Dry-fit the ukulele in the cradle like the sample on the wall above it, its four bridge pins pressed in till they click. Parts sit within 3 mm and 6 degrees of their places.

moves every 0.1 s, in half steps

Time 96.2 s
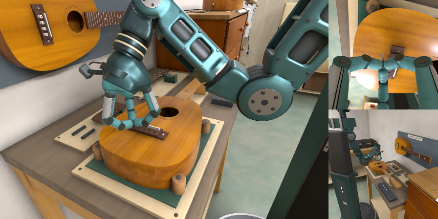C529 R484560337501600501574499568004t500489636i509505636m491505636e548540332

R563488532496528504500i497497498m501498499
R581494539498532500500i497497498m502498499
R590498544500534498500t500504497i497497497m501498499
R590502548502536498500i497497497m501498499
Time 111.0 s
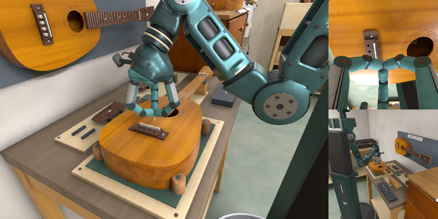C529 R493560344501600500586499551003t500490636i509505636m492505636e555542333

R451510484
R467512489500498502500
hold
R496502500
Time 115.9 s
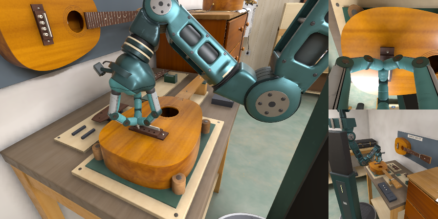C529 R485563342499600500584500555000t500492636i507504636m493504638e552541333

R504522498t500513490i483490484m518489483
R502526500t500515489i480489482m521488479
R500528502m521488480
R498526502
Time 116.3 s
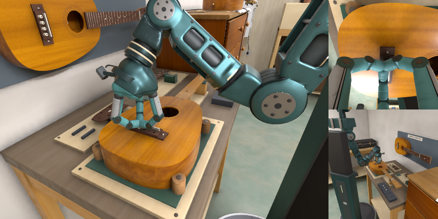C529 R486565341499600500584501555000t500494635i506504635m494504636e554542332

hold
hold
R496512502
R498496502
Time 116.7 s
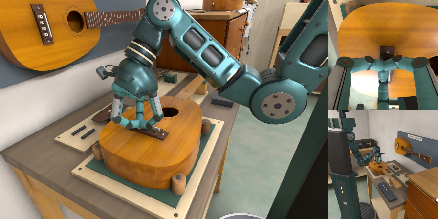C529 R486565341500600500584500555000t500494635i506504635m494504636e554542332

R496482502
R496472502
R502480500
hold
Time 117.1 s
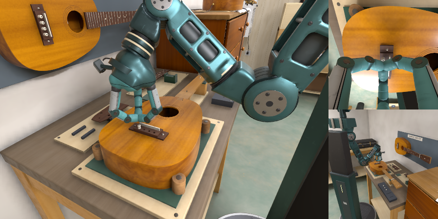C529 R486561342500600500584500555000t500494636i506503636m494503636e551541333

hold
hold
hold
Rt500512490i482490484m518489483
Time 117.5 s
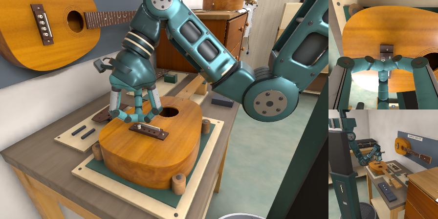C529 R485561342500600500584500555000t500494636i506503636m494503636e551541333

R502500502500502500500t500509492i485492487m515491486
R511500511500504500500t500504494i491495491m509495490
R524502524500508500500t500494499i502501497m498501497
R541502540500516500500t500487501i510506501m489506500
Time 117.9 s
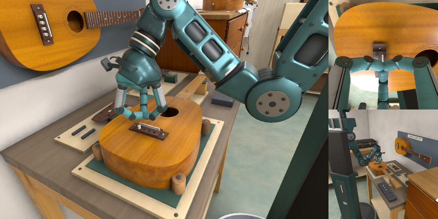C529 R489561345500600500586500551000t500491634i507504634m493504635e553542333

R555500555500524500500t500487502i511507502m489507501
R566500566500530500500t500492502m491505502
R570502570500534500500i504502501
R572502571502534498500
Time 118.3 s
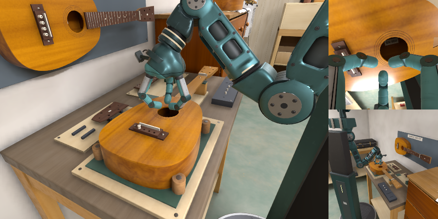C529 R504562360500600499596501529022t500480636i517510636m483510636e562544334

R574502571502532498500
R572502573500532498500t500501500m501500500
R572502573500534498500
R572502573502534498500t500501500i499499500
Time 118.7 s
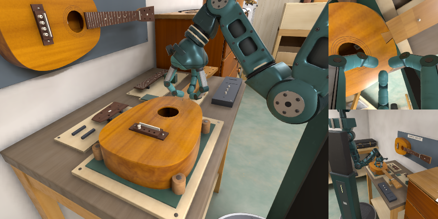C529 R520562376500600499600500504021t500481636i517510636m484509636e568545335

R572502573502532498500
R572504573502532498500
R570506574502534498500
R570510574500534498500
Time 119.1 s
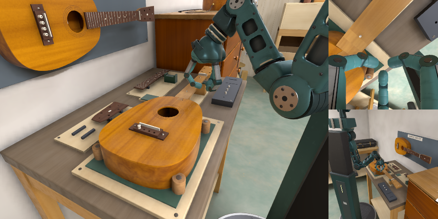C529 R536563392500600500598500478020t500482636i516509636m484509636e571544338

R570516574500534500500
R568520574502532500500
R566524572502532498500
R564526572502534498500
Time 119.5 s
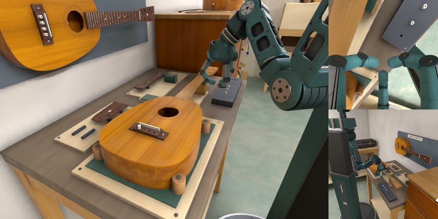C529 R551568408500600499589500454020t500482636i516509636m484509636e574543343

R562530570502532498500
R553534563502526498500
R542538552502518498500
R529542539
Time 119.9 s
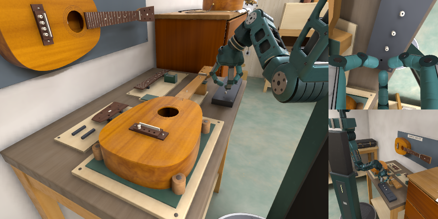C529 R562576421500600500580500440020t500482636i516509636m484509636e577542349

R518542526
R507532513
R501522506
R500518502500502500500
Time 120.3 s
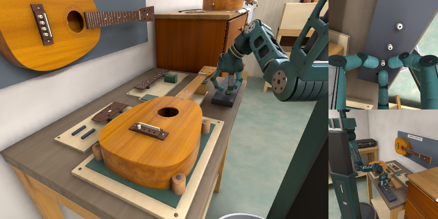C529 R564583424500600500580500440020t500482636i516509636m484509636e577542350

R500516500
hold
R500502498
hold
hold
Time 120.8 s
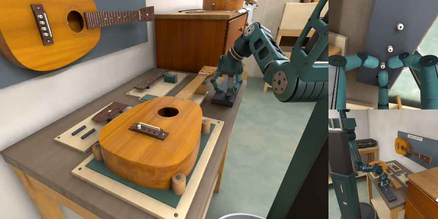C529 R564584424500600500579500439020t500482636i516509636m484509636e577542349

R500500500
hold
Rt500503500i498499500m502499500
Rt500505500i496498500m504498500
hold
Rt500504500i496498500m504498500
Rt500504500i496498500m504498500
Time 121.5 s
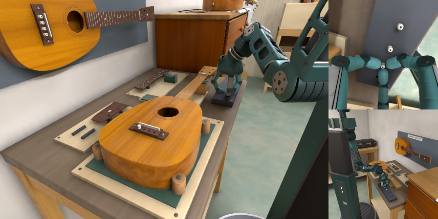C529 R564584424500600500579500439011t500487636i512507636m487507636e577542349

Rt500504500i496498500m504498500
Rt500504500i496497500m504498500
Rt500499500i498499500m504498500
Rt500501499i498499498m502499499
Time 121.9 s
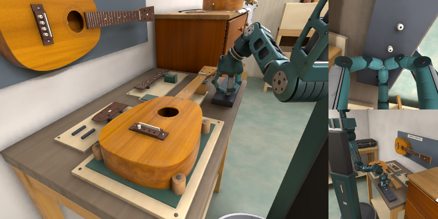C529 R564584424500600500579500439005t500489637i509505637m491505637e577542349

Rt500503497i496497496m504498496
Ri496498497m502499497
Rt500502498i498498498
hold
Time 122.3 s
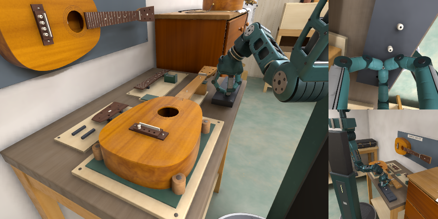C529 R564584424500600500579500439004t500490636i509505636m491505636e577542349

Rt500501499
hold
R500498500
R500488500t500502499
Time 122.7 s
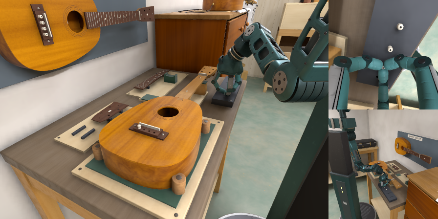C529 R564584424500600500579500439004t500490636i509505636m491505636e577542349

R500474500i497498498
R498468500
R496464498
R491454489
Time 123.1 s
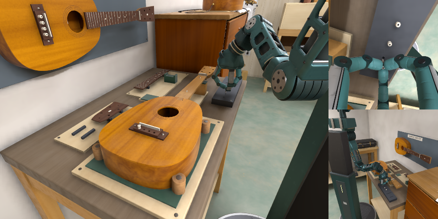C529 R563577424500600500579500439004t500490636i509505636m491505636e577542350

R484448476500498500500
R468450457500490500500i497498498
R451458441498480500500i497497497m503498498
R440470430498472500500t500503499
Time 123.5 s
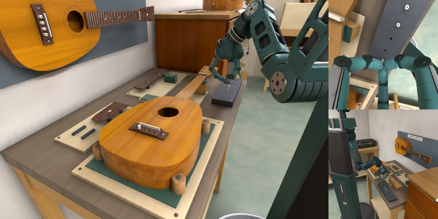C529 R556567415500600500584500445004t500490636i509505636m491505636e575542348

R434480424498468500500m503498498
R433482424500466500500m503498498
R434484424500466502500
R435486422498466502500
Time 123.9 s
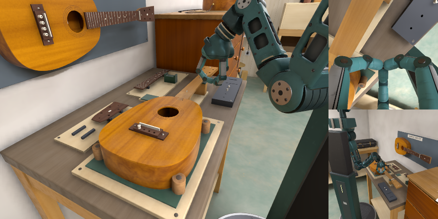C529 R542562398500600501595500468004t500490636i509505636m491505636e573544341

R437486420498466500500
R439488418498466500500
R441492416498466502500
R443494415498466502500
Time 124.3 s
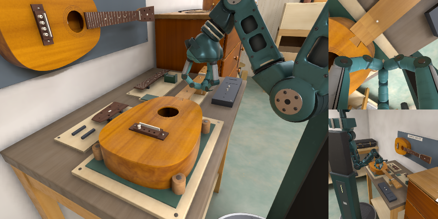C529 R528560380501600501600499494004t500490636i509505636m491505636e571545335

R446496413498466500500
R448498413498466500500
R446498413498466502500
R441498416498466502500
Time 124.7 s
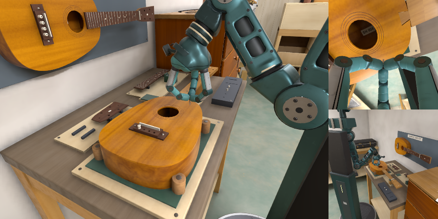C529 R516559361501600500598499520004t500490636i509505636m491505636e570545331

R434498424498466502500
R423498437498466502500
R416500446498468502500
R420502457500474502500
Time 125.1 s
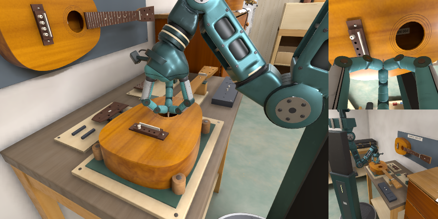C529 R501559346501600500590499545004t500490636i509505636m491505636e561544332

R431506468500480502500
R450510477498488502500
R467512485
R484508495
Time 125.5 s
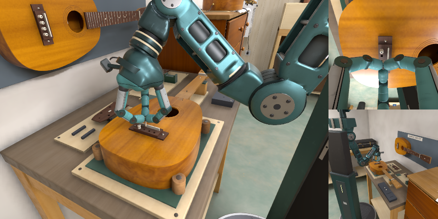C529 R489561340501600500585500553004t500490636i509505636m491505636e554542332

Rt500503498i497498498m503497498
R500500500500500500500
hold
hold
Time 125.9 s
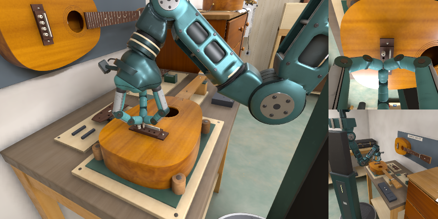C529 R488561340500600500585500553004t500490636i509505636m491505636e554542332

R500502500498500500500
R502506502496500500500
R502510502
R500510500
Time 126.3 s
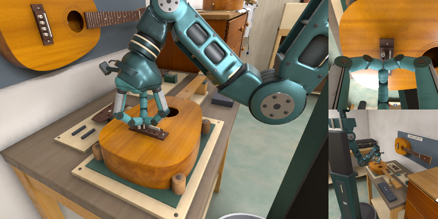C529 R489562340501600498585500553004t500490636i509505636m491505636e554542332

R500510500
R500508500
R500508500
R500510500
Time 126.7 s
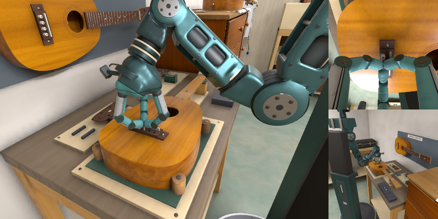C529 R489564340501600498585501553003t500490636i509505636m491505636e555543332

hold
hold
hold
Rt500501499i499499499m501499499
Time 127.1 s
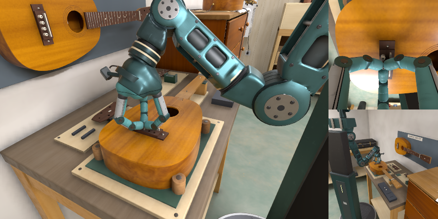C529 R489565340501600498585501553003t500490636i509505636m491505635e556543332

Rt500500499i499500500m501500500
Rt500499500i501500500m499500500
Rt500498500i501501500m498501500
Rt500498500i502501500m498501500
Rt500497500i503502500m497502500
Rt500497500i503502500m497502500
Rt500497500
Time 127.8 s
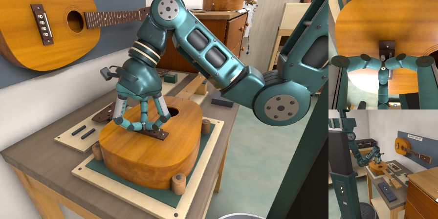C529 R489565340501600498585500553011t500486636i512507636m488507636e556543332

Ri502501500
Rm499500501
R500492500t500499501
R500480500i501500501
